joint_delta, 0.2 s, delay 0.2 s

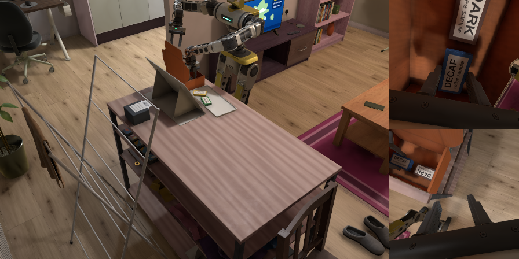R joints 67 72 -63 133 77 -75 26, 390 -220 1041, 35 23 -91, 55 -84 0, 50. L joints 90 16 -113 86 92 -67 -22, 448 43 897, -1 0 -100, -100 3 1, 46. Torso joints 472. Base. Camera 1604 1643 2058, -46 -63 -63, -80 60 -1

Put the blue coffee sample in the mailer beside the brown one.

L486498496492489510498514 B500500500
